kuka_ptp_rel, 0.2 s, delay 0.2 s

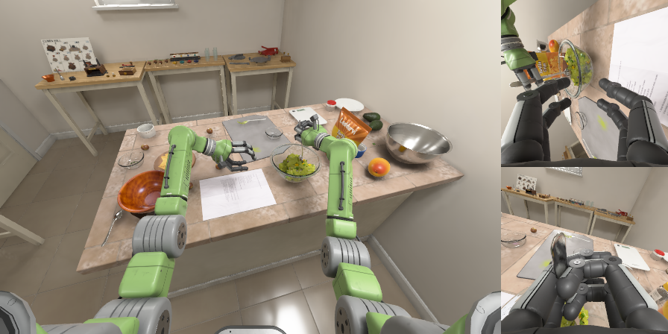R joints 10 20 31 69 57 -62 58, 796 -198 210, 91 36 -23, 40 -89 22, 0, tips 20 25 116, 18 -13 78, -18 -13 83, -18 18 115. L joints 2 20 57 30 93 -111 -34, 659 10 149, 18 -83 -53, -11 52 -85, 42, tips 19 29 147, 18 -29 147, -18 -29 147, -18 29 147. Torso joints 711. Base. Head 0 45. Camera 117 -1 650, 71 0 -71, 0 -100 0

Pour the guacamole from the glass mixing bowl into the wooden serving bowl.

R: PTP_REL {A1 -2.55, A2 -1.10, A3 3.83, A4 1.84, A5 -9.54, A6 -1.11, A7 9.60}
R: SET_index({index_x 0.0, index_y 0.9, index_z 2.1})
R: SET_middle({middle_x 0.0, middle_y -1.9, middle_z -3.2})
L: PTP_REL {A1 -0.10, A2 0.09, A3 -0.10, A4 -0.03, A5 -0.13, A6 0.11, A7 -0.03}
L: GRIP(41.5)
